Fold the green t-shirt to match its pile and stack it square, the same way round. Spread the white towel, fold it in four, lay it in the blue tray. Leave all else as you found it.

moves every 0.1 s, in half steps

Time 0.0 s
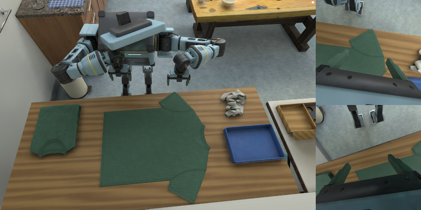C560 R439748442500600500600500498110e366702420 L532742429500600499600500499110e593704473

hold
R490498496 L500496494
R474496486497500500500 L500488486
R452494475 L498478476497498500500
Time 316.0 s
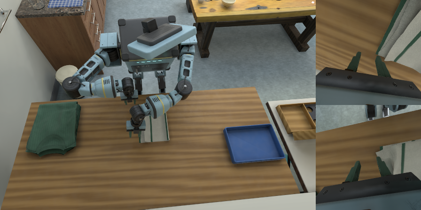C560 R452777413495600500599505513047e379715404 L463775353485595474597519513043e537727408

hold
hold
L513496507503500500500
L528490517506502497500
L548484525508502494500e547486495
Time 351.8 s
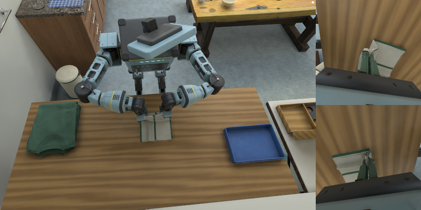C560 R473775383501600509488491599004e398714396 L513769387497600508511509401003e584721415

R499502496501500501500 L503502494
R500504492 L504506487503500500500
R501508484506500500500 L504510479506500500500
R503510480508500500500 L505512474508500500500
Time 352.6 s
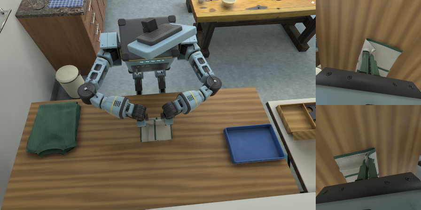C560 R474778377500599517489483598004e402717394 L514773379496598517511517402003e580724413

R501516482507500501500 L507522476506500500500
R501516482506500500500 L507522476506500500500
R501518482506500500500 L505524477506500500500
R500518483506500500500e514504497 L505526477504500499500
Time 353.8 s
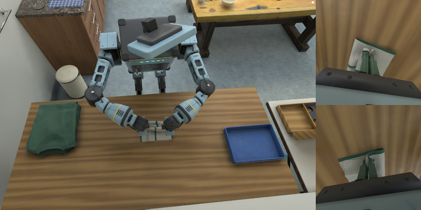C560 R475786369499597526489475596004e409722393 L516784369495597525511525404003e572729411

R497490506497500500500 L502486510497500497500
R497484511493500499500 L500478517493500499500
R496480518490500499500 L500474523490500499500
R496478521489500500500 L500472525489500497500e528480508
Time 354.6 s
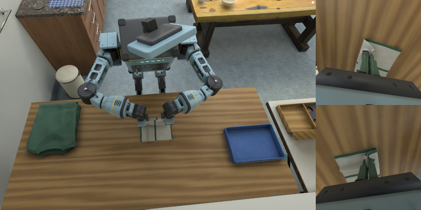C560 R474780377501599513489487599004e401717395 L515774379496599512511512401003e582724414

R496490527489500500500 L499486538489500497500
R496492530489500500500 L499488538489500497500
R496492530487500499500 L498492540490500499500
R496496530490500499500 L498496540491500497500
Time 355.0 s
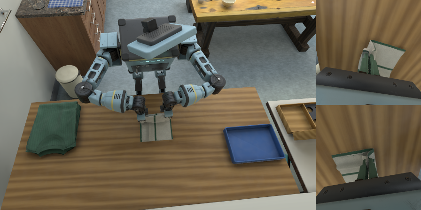C560 R474778383501600504488496599004e398715396 L514772388497600503511503401003e587723416

R495500531493500499500e487490504 L498500540493500499500
R496506530494500500500 L498506540
R496510530 L498516540
R496516530 L498522537
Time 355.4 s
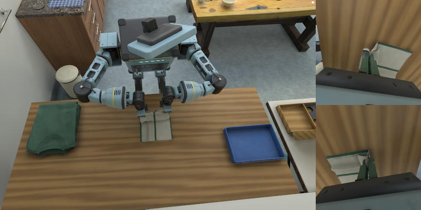C560 R473779391502600500488500599004e396715396 L513774397497600500511500401003e589724417

R496520527 L499526535
R497520525 L500530534e504510504
R497522525501500501500 L499530533
R497526525509500503500 L498532531508500500500
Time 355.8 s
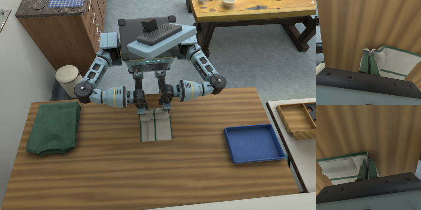C560 R473784397501600502488499599004e396717396 L512780404497600500511501401003e590727418

R499528524516500501500 L499532530517500500500
R497522517514500500500 L499526521514500500500
R497514511510500501500 L500518514508500500500
L500510508506500500500
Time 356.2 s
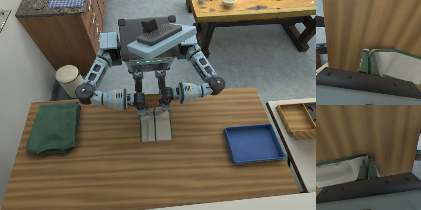C560 R472788400501599511488489599004e396721396 L512785408497600509511510401003e589731419

hold
hold
hold
R499498496504500501500 L503498497507500499500
R500494492513500501500 L504494490514500500500
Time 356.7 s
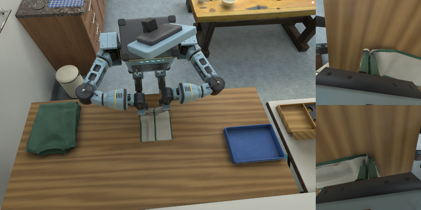C560 R472788400500599512488488599004e396721396 L512785408497599512511512401003e589732419

R501490484523500503500 L505490483521500501500
R500488480528500505500 L507488479528500503500
R501486479530498504500 L507488476530502504500
R501488479528498503500e523502494 L505490474528502503500
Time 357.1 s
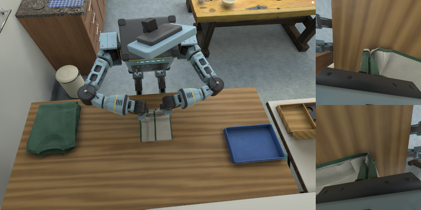C560 R473785396498595531489469594004e400723395 L513782403494595530510531405003e587732418

R500492475523500503500 L507494473523500500500
R500494472517500503500 L507496470517500500500
R500494472514500503500 L508496469516502501500
R500494472513500501500 L508496469514502500500
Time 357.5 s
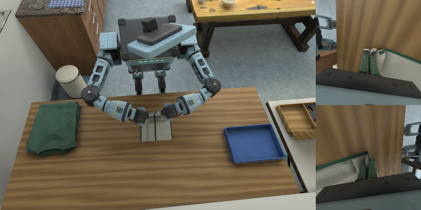C560 R473784391497590543489457590004e405724394 L514781397493590542509543410003e582732416

R498496470513498501500 L508498469513500498500
R500498469513498501500 L508498469511500500500
R501500467 L510500467
R500502466 L508504466
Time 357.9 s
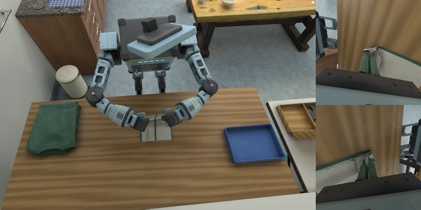C560 R474784385496586551489449585004e410725393 L515780390492586550509551414003e577732413

R498502465 L508504466
R498502465 L507506465
R500504463499500501500 L507508465e476490490
R500506463496500501500 L508508466497500497500
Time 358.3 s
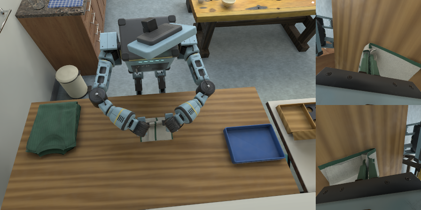C560 R475784376496586551489449585004e415725393 L516781382492586550509551414003e572731411

R500508463492500500500e517492497 L508510463493500496500
R501508465490500499500e514490497 L507514467490502496500
R500506472492500500500 L507512476
R498504482 L505508483496500499500
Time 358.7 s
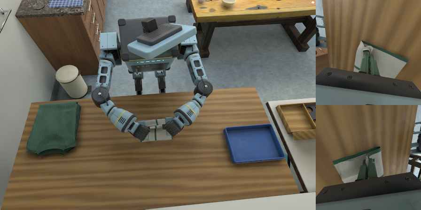C560 R475786370497588547489453588004e419724392 L516783375493588546509547412003e568730410

R496502490
hold
R496500499
L504502501500500497500
R496500499499500501500 L504502499499500496500
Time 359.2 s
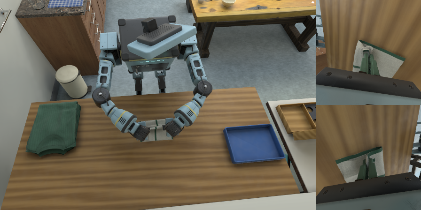C560 R475786368496589546489454588004e419724392 L516784374492589545509545411003e568730410

R497502497492500500500 L504504493493500496500
R497502494484502499500 L503504489486500497500
R497500492480502497500 L504504487480500497500
R498498487477500497512 L504502487479500496513
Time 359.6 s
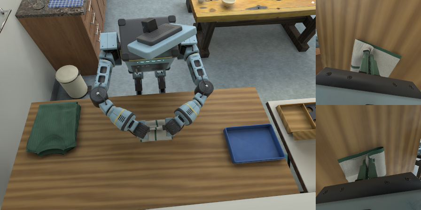C560 R475787367498593537489463592004e415723392 L517784372493593536510536407003e570730411

R498498487477500497500 L504502490477500495500
R497500492477500497533 L504500493476500496536
R500500494477500497500 L500498494477500497500
R501498493477502497536 L500498492477500497536e520486505
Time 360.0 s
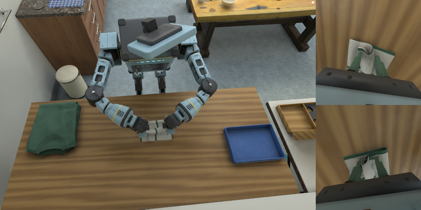C560 R475787365500598520488480597040e410721393 L517784370496598519511519402040e576728412

R501496487477502497500 L501496487477500497500
R501494484479500499538 L500494486479500499538
R503492486482500499500 L503494486482500499500
R503490486486500497500 L503492486486500497500
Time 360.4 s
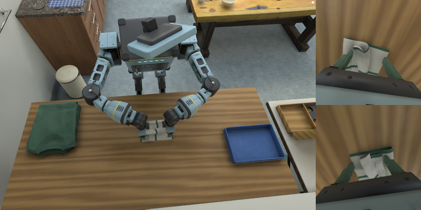C560 R475786363501600506488495599087e406719393 L517783367497600505511505401087e579726413

R501494490493500499500 L501494490493500499500
R500498497497500500500
hold
hold
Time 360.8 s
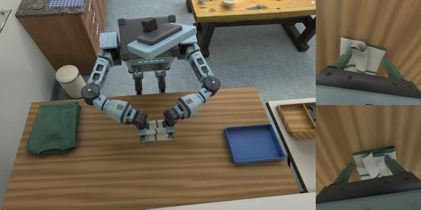C560 R476784361502600500488500599092e406718394 L518782366498600500511500401092e580725413

hold
R501496501500500500497 L500494503500500500497
R501490504e501486499 L500488506500500500493
R500480508497500500496 L500480508497500500500
R499476516497500500481 L500476514497498500485
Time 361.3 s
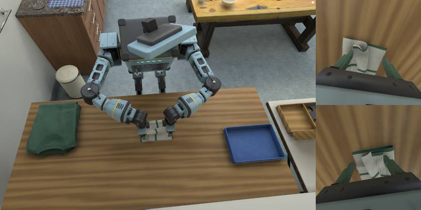C560 R476783362502600500488500599085e405716394 L518781367498600500511500401085e581724413

R499482521497500500500 L499478521497500500500
R499490527497500500485 L497488528497500500485
R498494531497500500500 L498494531497500500500
R498496531497500500486 L498498531497500500486e516490507
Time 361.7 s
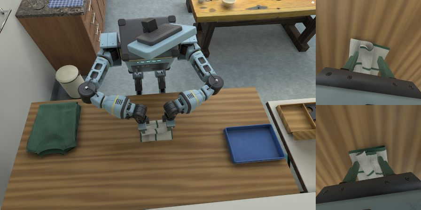C560 R476779367502600497488503599057e402714394 L517777372498600497511497401056e584723415

R498498531497500500500 L498500531499500499500e511492506
R498500531497500500487 L498498531499500499487
R498502531 L496502530497500500500
R498504531499500499488 L498506531497500500488
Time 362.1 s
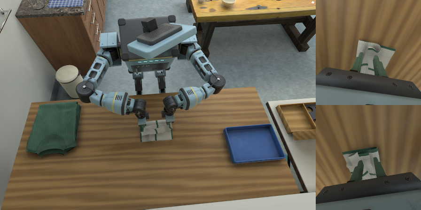C560 R475779375502600495488505599030e400713395 L517776379499600494511494401030e587722416

R496508530 L499510530
R496512527499500501493 L497514525500500500494
R499520518 L497522517
R502526510500500500500 L500528508500500500500
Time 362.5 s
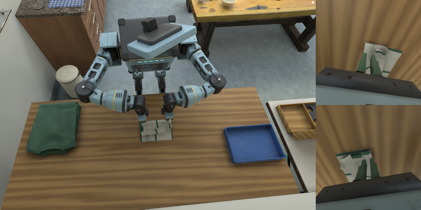C560 R474781380502600494488507599011e398715395 L516779385499600493511494401012e588725417

R500530503 L500532503
R500530500 L499530501
R501524499 L500522500
R500514500 L500514500
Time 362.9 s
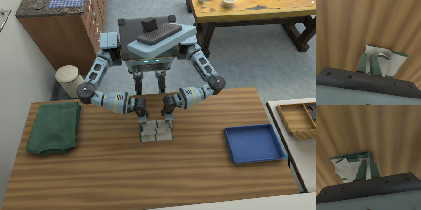C560 R475788381502600494489506599011e399718395 L516786385499600493511494401012e588728418

hold
hold
hold
R501502499 L500502500
R501504499 L500504500
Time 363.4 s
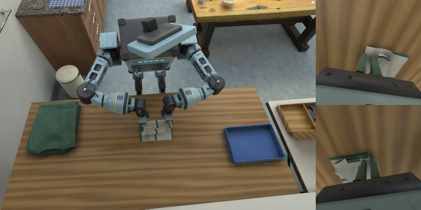C560 R475789381502600494489506599011e399719395 L516787385499600493512494401012e588728418

R500508500e504496499 L500508500
R499512501 L500510500
R500514500 L501512499
R499516499 L500512497
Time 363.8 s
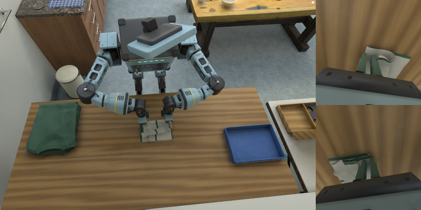C560 R475790381502600494489506599011e399719395 L516789385499600493512494401012e588730418

R499512499
R500506500 L500506500
hold
hold
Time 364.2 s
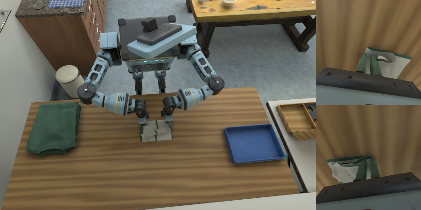C560 R475792381502600494488507599011e399720395 L516790385499600493512493401012e588730418

hold
R500504497
R501504493500500500508 L500504500500500500508
R501504490497500500500 L500504497497500500500
R501502490496500499518 L501504493496500499510
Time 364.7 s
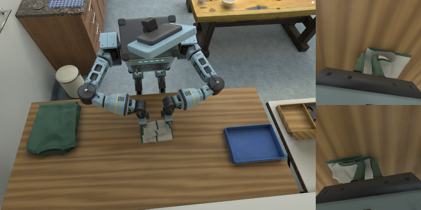C560 R475792380503600492488508599026e399720395 L516790385499600492512492401026e588730418

R500502489 L501504490
R501500487499502501512 L501500487500500500512
R501500487500502500500 L501498487
R501500487500500500512 L501498487500500500512
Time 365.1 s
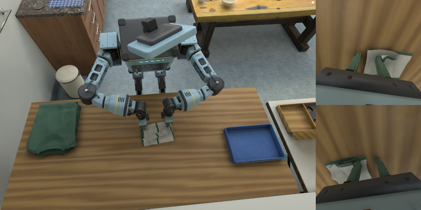C560 R475792377503600492489509599048e400720395 L517790382499600492512492401048e587730418

R501500487 L501500487
R503498486501500499512 L503500486500500500512e497492497
R503498486503500500500 L503500486
R501500487501500501512 L501498487501500501512
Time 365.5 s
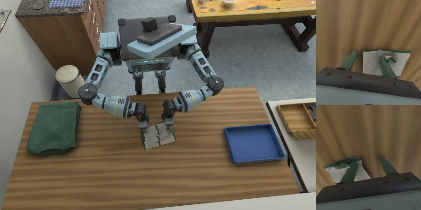C560 R475792374503600493489508599066e401720395 L517790379499600491512492401066e587729417

R501500487 L501500487
R503500486501500499512 L503500486503500500512
R503500486 L501500487
R501500487501500501511 L500500486500500500511
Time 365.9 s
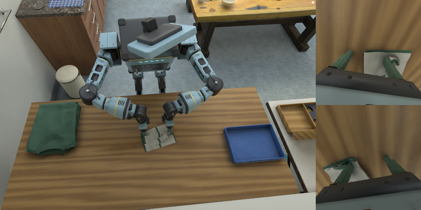C560 R476792371503600493489507599090e402720395 L517790376499600493512494401090e586729417

R501500487501500501500 L501500487
R501500487503500500509 L501500487501500501509
R500500489 L500500489503500500500
R501500490 L501500490
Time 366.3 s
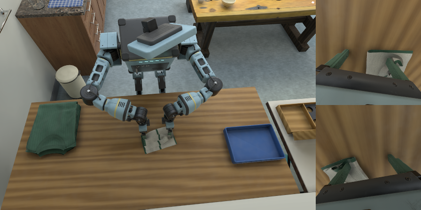C560 R476792368502600495489505599110e403721394 L517790373499600495511495401110e584729416

hold
hold
hold
R500494503 L500494500
R500488503500500500496 L500488503500500500496
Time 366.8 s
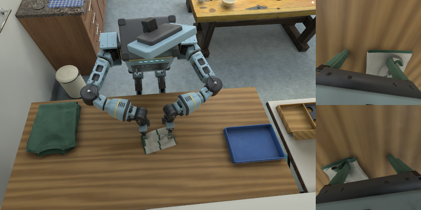C560 R476792368502600495489505599110e403720394 L518790373499600494511495401110e584729416

R499480504500498500500 L499480504
R499474504500498500492 L500474506500498500494
R501470501500496500500 L497472506500496500500
R501468499500494500491e501478499 L496472504500494500492
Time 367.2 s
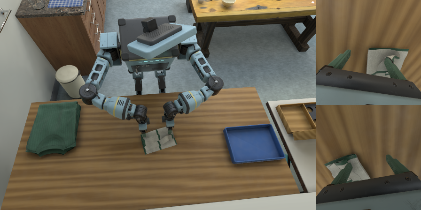C560 R476786369502600495487505599100e402718394 L517784374499600494513494401100e585727416

R503470494500492500500e504478499 L494472503500492500500
R506474491501492501473 L494476503500492500472
R507484482500486503500 L491486497500486500500
R508496474500480503468 L490496490501480499467
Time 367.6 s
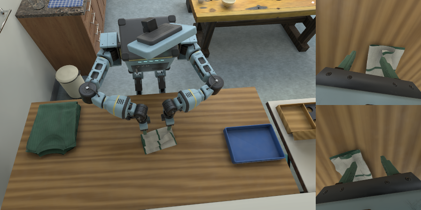C560 R477781367502600495481505598070e404714394 L516779375499600494519494402071e584724415

R508502472500480503500 L491500483501482499500
R505504472499484501489 L493502482500486500490
R504504479499490501500 L496502487500488500500
R504504487499494501500 L496502493
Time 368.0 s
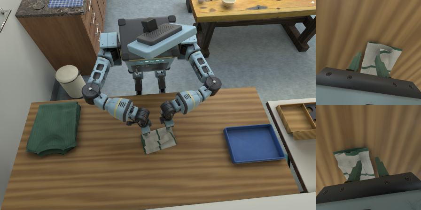C560 R478781361501600495468505594039e408715393 L514779371501600495532495406040e580725413

L499500496500498500500
hold
L500500500
hold
hold
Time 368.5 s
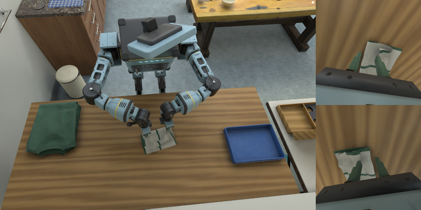C560 R479781360500600495466505594039e409715393 L514779371501600495533495406040e580725413

R500504497 L500506500e499496499
R500510497501502499497 L501512501500500500497
R500520497 L500518503
R500524497 L500522503501502499500
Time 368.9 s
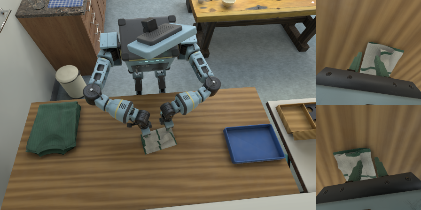C560 R479784359501600495467505594036e409717393 L514782371501600495533495406037e580725413

R499526499500502500500 L500524503
R499528499 L501526501499502499500
R501528499 L501528501
R503526500e503508500 L501526501
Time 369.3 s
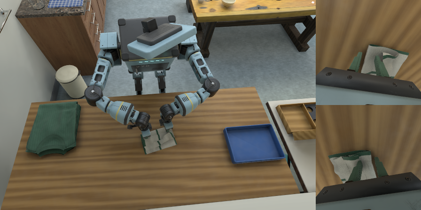C560 R479790359501600495468505595036e409720393 L514787371502600495532494405037e580728414

R500518500e499504501 L500520500
R499510499e499502501 L500512500
hold
R500504500501500499500 L500502500
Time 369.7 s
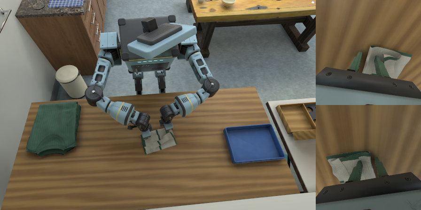C560 R479792359501600495468505595036e410721393 L514790371502600494532494405038e579729414

hold
R499504501
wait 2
L500504500
L500506500
L500506500
hold
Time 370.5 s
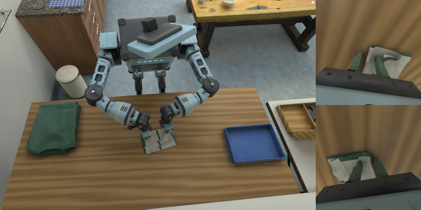C560 R479792359502600495468505595036e409721393 L514790371502600494532494405038e579730414

hold
R500504497 L500506497503500500500
R500504494501500501493 L503506494503500500492
R501504493 L503506491
R501504493500500500490 L501506493501500501494
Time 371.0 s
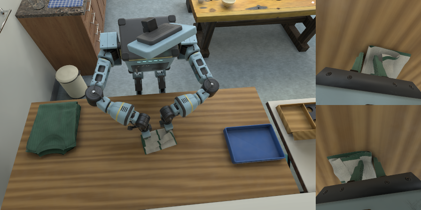C560 R479792358502600495468505595029e410721393 L514790370502600495532495405029e579730414

R503504494 L503506494
R503504494501500501492 L503506494500500500494
R501504493 L503506491
R501504493501500499493 L504506493501500499492
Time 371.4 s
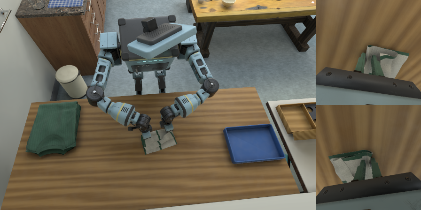C560 R479792357501600495468505595017e411721393 L515790369501600494532494405019e579730414

R503504491 L504506493
R501504493 L503506491
R501504496
R500504497
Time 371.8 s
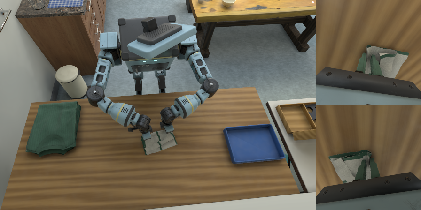C560 R480792356502600495468505595012e412721393 L515790368502600495532495405014e578729413

hold
R499504499501500501494 L501506499500500500493
R499504499501500501494 L501506499500500500493
R499504499500500500495 L503506500500500500494
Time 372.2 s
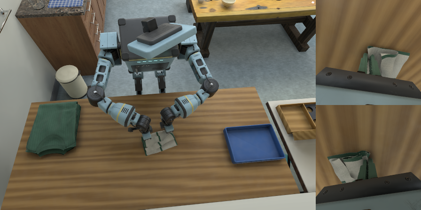C560 R480792356502600496468505595003e412721393 L515790368502600495532494405007e578729413

hold
hold
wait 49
R499494499 L501496499
R500482497 L501482499
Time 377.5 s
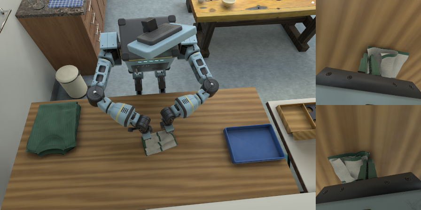C560 R480792356502600496468505595003e412721393 L515790368501600494532494405007e579729413

R500466497 L500466497
R501452499499500501500 L500452494
R503448497497502500500 L500448492499502499500e497468494
R503450494496504499500 L501448487497504500500e497468494
